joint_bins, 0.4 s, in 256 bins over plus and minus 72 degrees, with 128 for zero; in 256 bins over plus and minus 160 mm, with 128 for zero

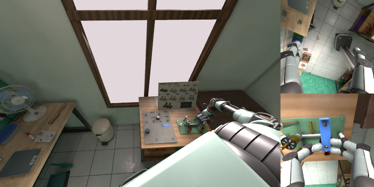R joints -21 65 59 78 -58 79, 257 -706 108, 0 -3 -100, -37 -93 2, 16, tips 0 -19 129, 12 14 131, -12 14 131. L joints 25 82 114 -87 115 -63, 388 452 521, 1 -1 -100, 0 -100 1, 126, tips 0 75 145, 12 -74 147, -12 -74 147. Torso joints 899. Base. Head -26 46. Camera 125 -36 862, 63 -30 -72, -43 -90 0

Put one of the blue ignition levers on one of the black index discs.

131 126 126 126 127 127 2 128 128 128 128 128 128 128 128 128 128 128 128 128 128 128 255 128 128 128 128 128 128 128 128 128 128 128 128 128 128 128
